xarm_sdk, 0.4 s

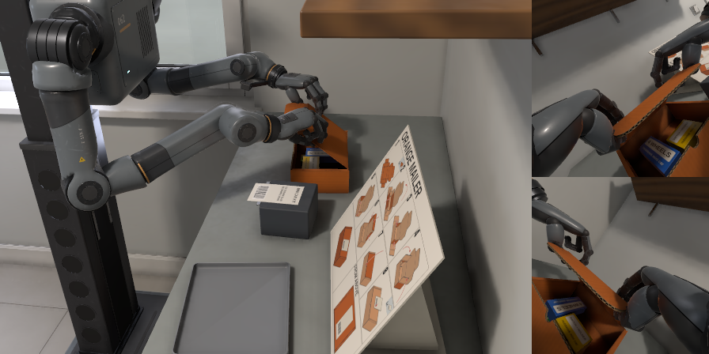R 524 34 131, 43 41 -80, 68 44 59, 3, tips 15 38 122, 25 60 123, 6 56 121, -14 43 57. L 509 186 132, 52 -28 -81, -77 25 -58, 2, tips 15 -39 121, 25 -60 123, 6 -57 121, -14 -43 56. Base. Camera 674 -1239 778, -18 84 -50, 98 18 -5
right.set_servo_cartesian([523.7, 34.2, 131.1, 143.9, -4.9, 126.5])
right.set_gripper_position(28)
right.move_thumb(15.0, 38.4, 121.5)
right.move_index(24.7, 60.0, 123.4)
right.move_middle(5.6, 56.0, 121.2)
right.move_ring(-13.5, 42.8, 56.7)
left.set_servo_cartesian([509.4, 186.1, 132.0, -144.1, -4.9, -111.8])
left.set_gripper_position(19)
left.move_thumb(15.0, -39.4, 120.7)
left.move_index(24.7, -59.5, 123.2)
left.move_middle(5.6, -56.5, 120.7)
left.move_ring(-13.5, -42.6, 56.3)
base.move(0.0, 0.0, 0.0)

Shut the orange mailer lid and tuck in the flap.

right.set_servo_cartesian([524.0, 24.9, 126.7, 144.5, -1.7, 131.1])
right.set_gripper_position(49)
right.move_thumb(14.9, 37.2, 121.5)
right.move_index(24.7, 61.1, 123.4)
right.move_middle(5.6, 57.1, 121.3)
right.move_ring(-13.3, 42.9, 56.7)
left.set_servo_cartesian([510.8, 183.7, 128.5, -145.1, -4.9, -111.6])
left.set_gripper_position(0)
left.move_thumb(20.0, -66.4, 107.7)
left.move_index(22.9, -43.2, 116.5)
left.move_middle(5.6, -43.5, 113.7)
left.move_ring(-13.4, -42.6, 56.2)
